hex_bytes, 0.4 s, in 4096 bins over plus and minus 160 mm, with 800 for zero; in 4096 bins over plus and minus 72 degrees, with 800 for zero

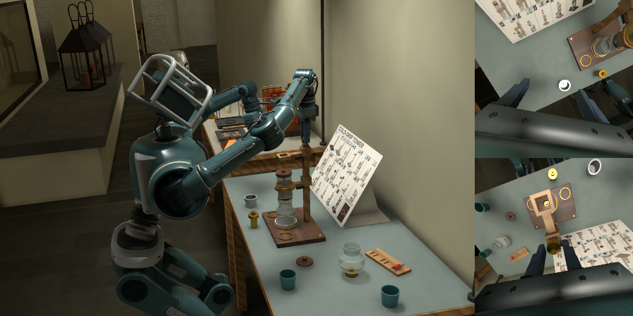R 200 549 1636, -1 100 0, -11 0 99, 33. L 56 628 1884, 22 97 -11, -48 0 -88, 92. Base. Camera 897, -2 35 94, 100 7 0

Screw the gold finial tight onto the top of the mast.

7FD8047FD802801537FFF8008008008008008002A1800800800
